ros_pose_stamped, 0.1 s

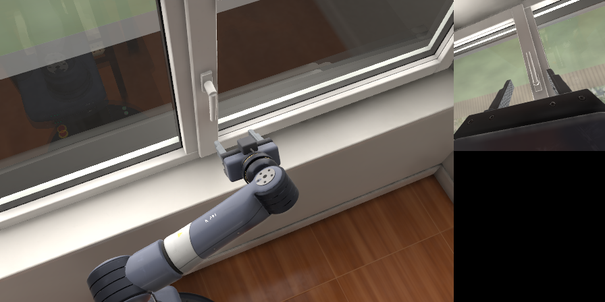R 281 -343 1423, 82 -1 -57, 2 100 0, 70. Camera -180 -123 2365, 42 -18 -89, -38 -92 1
pose: {position: {x: 0.2808, y: -0.3430, z: 1.4234}, orientation: {x: 0.009, y: 0.886, z: -0.002, w: 0.463}}
gripper: {position: 0.0701}

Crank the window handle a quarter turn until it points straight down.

finished: true
